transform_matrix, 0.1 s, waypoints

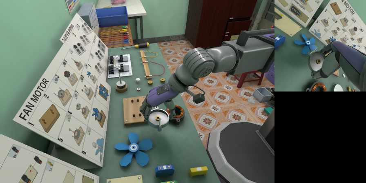R 720 152 87, -1 0 -100, 100 -7 -1, 70, tips 15 4 123, 21 89 123, 3 90 123, -13 83 120, -28 83 106. Base. Camera 796 528 538, -2 -76 -65, -99 9 -7
matrix: 0.067 0.998 -0.006 0.720 0.998 -0.067 -0.003 0.152 -0.003 -0.006 -1.000 0.087; gripper: 0.070; thumb: 0.015 0.004 0.123; index: 0.021 0.089 0.123; middle: 0.003 0.090 0.123; ring: -0.013 0.083 0.120; little: -0.028 0.083 0.106
base: 0.000 0.000 0.000

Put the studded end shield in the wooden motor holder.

matrix: 0.105 0.994 -0.006 0.750 0.994 -0.105 -0.003 0.103 -0.003 -0.006 -1.000 0.087; gripper: 0.056; thumb: 0.017 0.036 0.118; index: 0.020 0.068 0.123; middle: 0.004 0.079 0.122; ring: -0.012 0.080 0.120; little: -0.028 0.084 0.106
base: -0.001 0.000 0.000
